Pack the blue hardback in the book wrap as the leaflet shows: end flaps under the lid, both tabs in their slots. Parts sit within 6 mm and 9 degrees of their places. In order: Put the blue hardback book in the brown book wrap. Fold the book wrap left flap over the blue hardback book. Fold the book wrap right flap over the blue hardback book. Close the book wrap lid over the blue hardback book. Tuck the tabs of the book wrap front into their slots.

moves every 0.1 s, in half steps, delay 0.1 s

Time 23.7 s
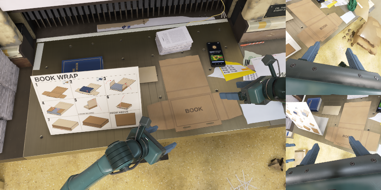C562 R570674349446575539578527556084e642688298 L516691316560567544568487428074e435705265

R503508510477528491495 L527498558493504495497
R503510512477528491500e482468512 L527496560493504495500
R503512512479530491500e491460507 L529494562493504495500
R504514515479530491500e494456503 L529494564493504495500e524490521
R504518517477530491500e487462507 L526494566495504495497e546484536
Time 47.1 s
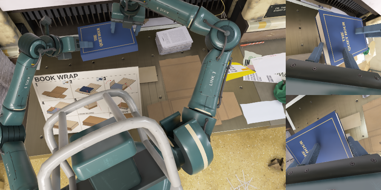C562 R480672412479597514598521501079e556634370 L444674396549568554586454479054e390680312

B497495500
B496494500
B496493500
B495493500
B494492500
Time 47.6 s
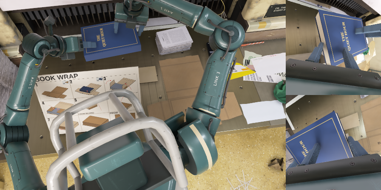C562 R483672412479597514598521501079e559634370 L447674396549568554586454479054e393680312

B494492499
B494491499
B495492500
B495492500
B495493500
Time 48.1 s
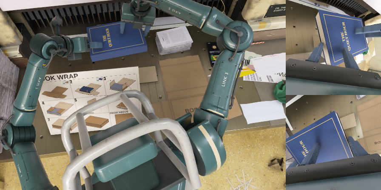C562 R489672412479597514598521501079e564634369 L453674396549568554586454479054e398680311

B495494500
B496495500
B497495500
B498496500
hold
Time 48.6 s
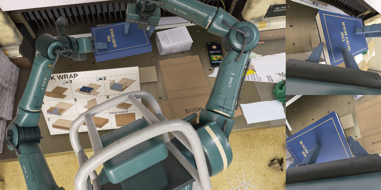C562 R493672411479597514598521501079e568634369 L457674395549568554586454479054e402680311

hold
B499499500
B498498500
B497496500
B497495499
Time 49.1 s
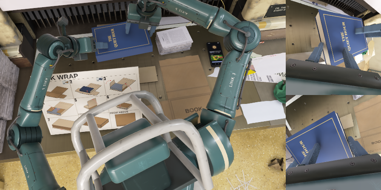C562 R494672411479597514598521501079e569634369 L458674395549568554586454479054e404680311

B496494500
B495493500
B495492500
B495492499
B494492500
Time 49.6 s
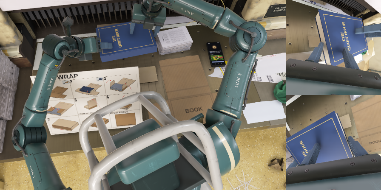C562 R498672411479597514598521501079e574634368 L462674395549568554586454479054e408680311

B494492500
B494492500
B495492500
B495492500
B496493500
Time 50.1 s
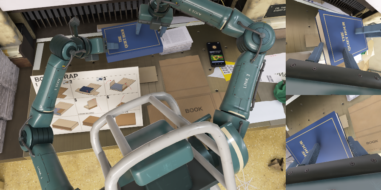C562 R503672410479597514598521501079e579634368 L467674394549568554586454479054e413680310

B496495499
B497496499
B498497500
hold
hold
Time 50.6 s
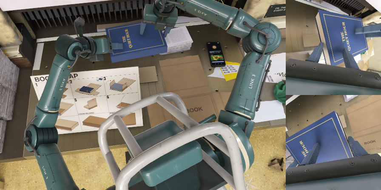C562 R507672410479597514598521501079e583634367 L471674394549568554586454479054e416680310

B499499500
B498497500
B497496500
B496495500
B496494500
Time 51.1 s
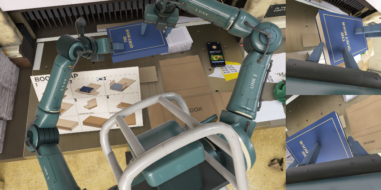C562 R508672410479597514598521501079e584634367 L472674394549568554586454479054e418680310

B495493500
B495492499
B494492499
B494491500
B494491500
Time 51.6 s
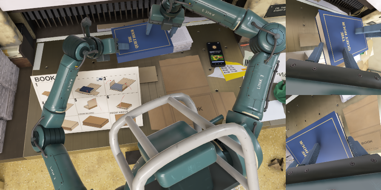C562 R513672410479597514598521501079e589634367 L477674394549568554586454479054e422680310

B495492500
B495493500
B495493500
B496494500
B497495500
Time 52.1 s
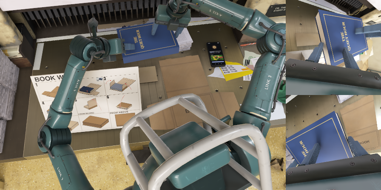C562 R518672409479597514598521501079e594634366 L482674393549568554586454479054e428680309

B497496500
B498497500
hold
hold
B499499500
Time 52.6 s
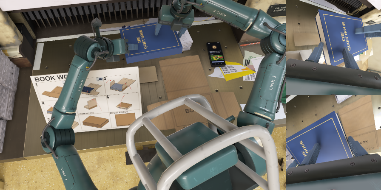C562 R521672409479597514598521501079e596634366 L485674393549568554586454479054e430680309

B498497499
B497495499
B496494500
B495494500
B495493500
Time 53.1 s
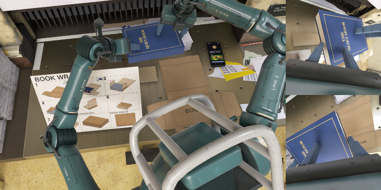C562 R523672409479597514598521501079e598634366 L487674393550568554586454479054e432680309

B495492500
B495492500
B494492500
B494492500
B494492500
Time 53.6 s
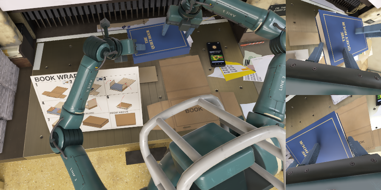C562 R528672409479597514598521501079e603634365 L492674393550568554586454479054e437680309

B495492499
B496493499
B496494500
B496495500
B497496500
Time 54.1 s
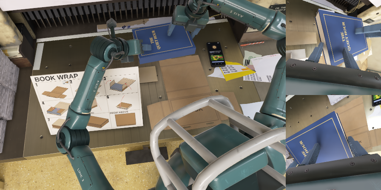C562 R533672408479597514598521500079e608634365 L497674392550568554586454479054e442680308

hold
hold
B500499500
B499498500
B498497500
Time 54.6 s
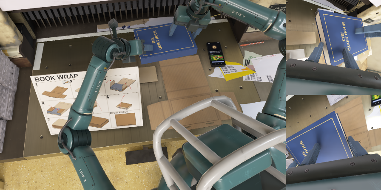C562 R534672408479597514598521500079e610634365 L498674392550568554586454479054e443680308

B496496500
B496494500
B495493500
B495492500
B495492500
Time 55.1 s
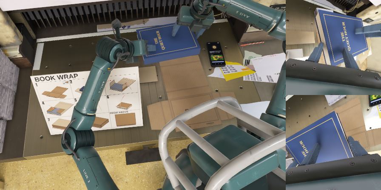C562 R537672408479597514598521500079e613634364 L501674392550568554586454478054e446680308

B495492499
B494492499
B494492500
B494492500
B495492500
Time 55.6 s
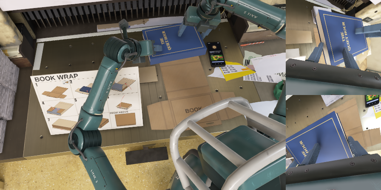C562 R543672407479597514598521500079e618634364 L507674391550568554586454478054e452680308

B496493500
B496495500
B497496500
B498497500
B499498500
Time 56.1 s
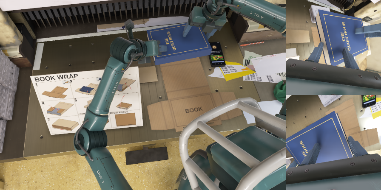C562 R547672407479597514598521500079e622634363 L511674391550568554586454478054e456680307

hold
B499499500
B498497500
B497496500
B496495500
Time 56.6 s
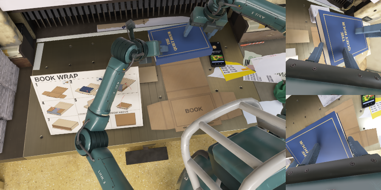C562 R548672407479597514598521500079e624634363 L512674391550568554586454478054e457680307

B496494499
B495492499
B495492500
B494492500
B494492500
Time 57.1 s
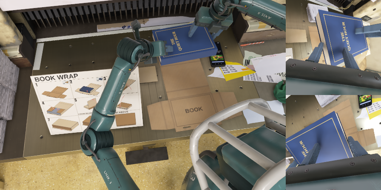C562 R553672407479597514598521500079e628634363 L517674391550568554586454478054e461680307

B494492500
B495492500
B496493500
B496494500
B497495500
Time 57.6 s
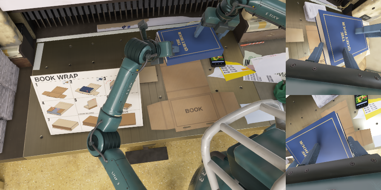C562 R558672406479597514598521500079e633634362 L522674390550568554586454478054e467680306

B498497500
B499499500
hold
hold
hold
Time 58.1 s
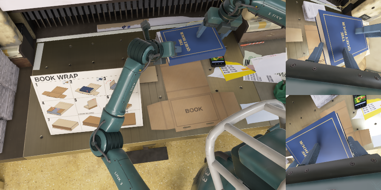C562 R560672406479597514598521500079e635634362 L523674390550568554586454478054e468680306

hold
R479494492 L530496497
R479506492e497514501 L530508497e513520506
R479522492e497532501 L530526497e511538505
R481538493e497544501 L530540497e511550505
R480544495e499548502 L530546497e509554504
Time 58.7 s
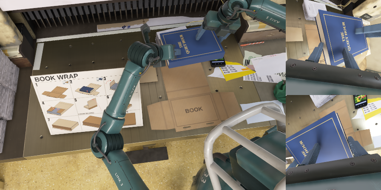C562 R560677406479597514598521500079e635637362 L523679390550568554586454478054e468684306

R479542492e499546502 L531544495e509554504
R479536492e497544501 L530538497e511550505
R479534492e497542501 L530536497e511548505
R479526492e496538500 L530530497e510542507
R479512492e494528499 L530514497e512530508
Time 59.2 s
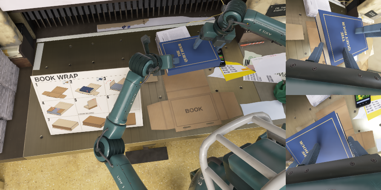C562 R560690406479597514598521500079e635650362 L523692390550568554586454478054e468697306

hold
hold
hold
hold
hold
R487510471 L537514478504512493500
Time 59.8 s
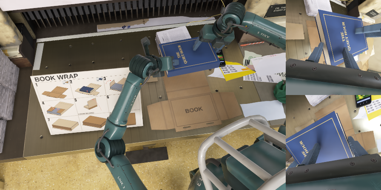C562 R560691406479597514598521500079e635653362 L523693390550568554586454478054e468700306

R495530451500502509500 L545534458
R501548438 L549552446503512495500
R503556435498502508500 L550562442503514495500
R503564435498502508500 L550570442503514495500
R504568437 L550572444
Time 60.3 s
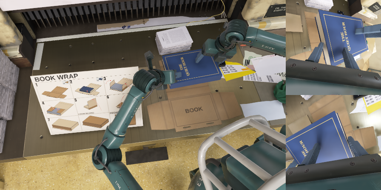C562 R563702396480597515598521499079e644658361 L527704380551568553586454477054e464710301

R503570439497502510500 L550574444503514495500
R501572443497504510500e530528493 L548576448
R501574447e526524493 L546580451
R500574449 L547580454504514493500
R499576453500504509500 L546580456
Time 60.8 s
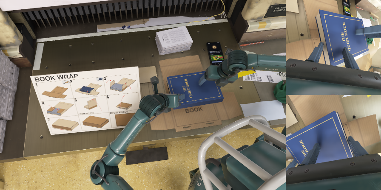C562 R569723382480597515598521497079e653666359 L532726368552568552585454476054e461725290

R495574460 L543576461
R493562468499502511500e510538503 L540566468503512495500
R490548475e510536503 L536552476
R486524487 L534526485
hold
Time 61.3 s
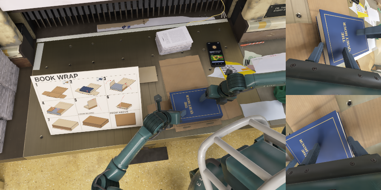C562 R572743373480597515598521496079e656674359 L536745359552568551585454474054e461736279

R481494497 L529494494
hold
L529494494
R482498500500498509500 L530502493504506493500
R482508500500494509500 L533508492504504493500
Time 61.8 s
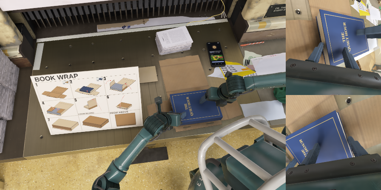C562 R572745372480597515598520496079e656675359 L536747359552568551585454474054e461737278

R482512500 L532512493
R482512500499498511500 L531512495504508493500
R480510499 L529512494
R481508497 L529510494
L529506496
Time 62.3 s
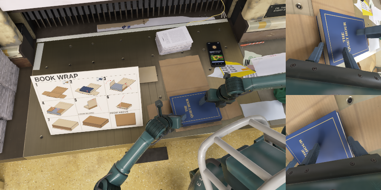C562 R573749373480597514598520499079e656677360 L536751358551568553586455476054e462739276

hold
hold
R499498493 L548508492
R516500490e536526477 L566510488
R523500489e540530473 L574510485
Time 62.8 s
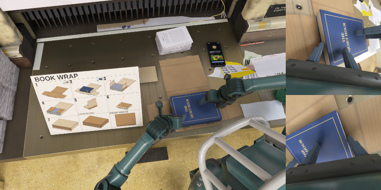C562 R573750372478597514597522498079e658678358 L537752358550567555586455476054e463740275

R515500492 L567508486
R501500494 L550508489
hold
hold
hold
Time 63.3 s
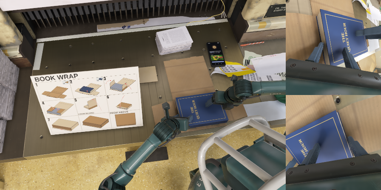C562 R580750371478597514598522499078e664683353 L544752357550567555586455476054e466742277

R500500496 L547510490
R510500494 L559510489
R505500494 L554510489
hold
hold
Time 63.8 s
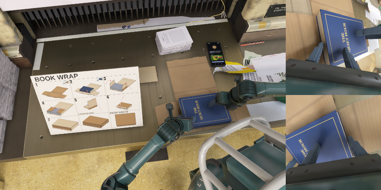C562 R583750370478597514598522499078e668684350 L547752356550567555586455476055e468743278

hold
hold
R485484499 L533494492
R483470498 L533480492
R476468499501500507500 L526476497
R470482498 L518480500504508493500
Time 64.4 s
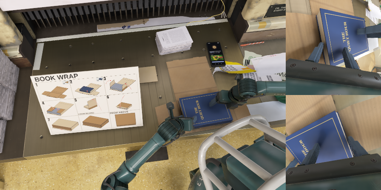C562 R584748370480597514598520499079e668684350 L548750356551568553586454477054e469742280

R471496499 L519494498
R476504499499500511500 L523504498
R479510497 L526510497
R479512497 L529510496
L529506496
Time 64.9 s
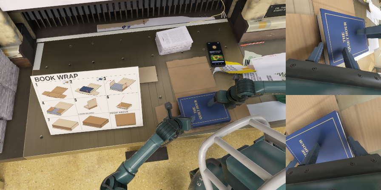C562 R582749371480597514598520499079e666683352 L546752356551568553586454477054e468742279

hold
R479496497
hold
R483494498 L525502494
R496488500 L512498493
R512480503 L497490492498510495510
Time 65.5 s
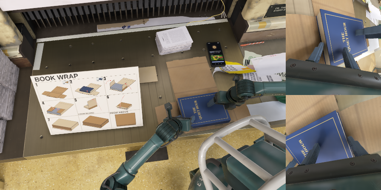C562 R582750371479597514598522499078e666684351 L546752356551567554586454476053e468743278

R529468505498498504500 L478474496492504503500
R545464509495494496500 L459464502483498512500
R547470509493490492500 L454470507474496516500
R545480509493490492500 L455480509472494517500
R542488509493490492500 L461488508471492519500
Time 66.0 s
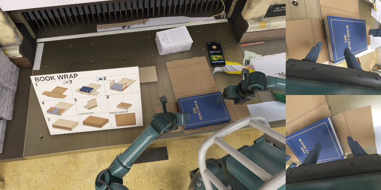C562 R591742372479597509598521504076e673687343 L538745356546578543589457483064e464735283

R540494509493490492500 L463492508472492520500
R539498508493490492500 L464496509472492520500
R538502509493490492500 L464500509470492521505
R537506507494490490500 L465504507470492521500
R535512506494490490500 L467508508471492519504
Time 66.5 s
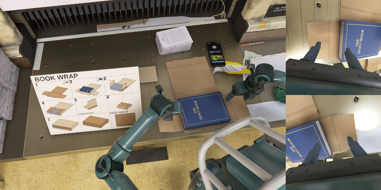C562 R602741375485599501598514512076e676689339 L528744358527594522596472499069e465724295

R534518508493490492500 L467514508471494519500e514464531
R532528507493490492500 L470524507472494520500e510456529
R529550505495492493500 L474546507476494517500e507462521
R521568503496494494500 L480564508480494514500e513482515
R513564502497496496500 L488562505487496509500e513504506
